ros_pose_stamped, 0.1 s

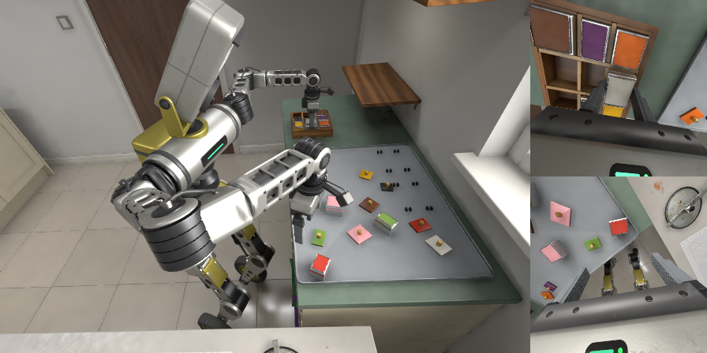R 402 -44 208, 0 0 -100, 0 -100 0, 110. L 175 615 71, 0 0 -100, 42 -91 0, 45. Base. Camera 537 -451 753, -38 63 -67, 89 45 -8
right_pose: {position: {x: 0.4016, y: -0.0441, z: 0.2076}, orientation: {x: -1.000, y: 0.000, z: 0.000, w: 0.000}}
right_gripper: {position: 0.1100}
left_pose: {position: {x: 0.1752, y: 0.6146, z: 0.0710}, orientation: {x: 0.977, y: 0.214, z: 0.000, w: 0.001}}
left_gripper: {position: 0.0453}
base: {forward: 0.0000, left: 0.0000, turn_left: 0.000}

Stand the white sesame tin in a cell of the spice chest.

right_pose: {position: {x: 0.4015, y: -0.0443, z: 0.2076}, orientation: {x: -1.000, y: 0.000, z: 0.000, w: 0.000}}
left_pose: {position: {x: 0.1751, y: 0.6145, z: 0.0589}, orientation: {x: 0.977, y: 0.213, z: 0.000, w: 0.001}}
left_gripper: {position: 0.0354}
